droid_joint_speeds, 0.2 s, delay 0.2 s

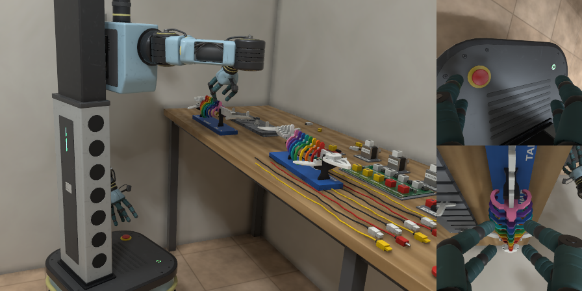R joints 93 72 -95 129 -80 55 72, 415 -134 896, 19 54 -82, -94 33 0, 35, tips 18 -26 131, 19 26 131, -19 25 131, -19 -25 131. L joints -15 16 -46 46 -60 12 -160, 126 107 345, 19 -49 -85, -5 -87 49, 112, tips 19 66 131, 19 -66 131, -19 -66 131, -19 66 131. Torso joints 596. Base. Camera -764 -1355 1173, 67 69 -27, 73 -68 5

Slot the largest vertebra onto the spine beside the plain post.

[-0.14, -0.51, -0.05, -0.83, 0.13, -0.06, -0.41, 0.68, 0.000, 0.000, 0.000, 0.000, 0.000, 0.000, 0.000, 0.000, 0.000, 0.000, 0.000, 0.000, 0.00, -0.01, 0.02, -0.01, 0.00, 0.01, -0.02, 0.00, 0.000, 0.000, 0.000, 0.000, 0.000, 0.000, 0.000, 0.000, 0.000, 0.000, 0.000, 0.000, 0.001, 0.000, 0.000, 0.00]
